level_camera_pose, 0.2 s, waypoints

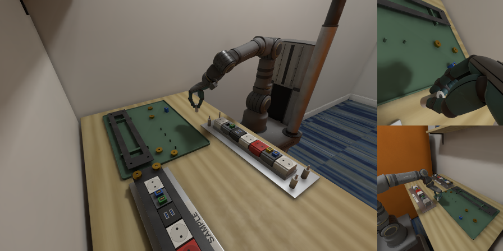R 23 345 680, 0 100 0, -88 1 47, 7, tips 12 30 104, 18 48 105, 4 51 105. Base. Camera 453, -2 55 83, 100 3 0
R506586420500600500412501547007t500500500i500500500m500500500 B500500500

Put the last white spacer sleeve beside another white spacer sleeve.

R523586424501600500418501557000t501510497i500495499m500495498
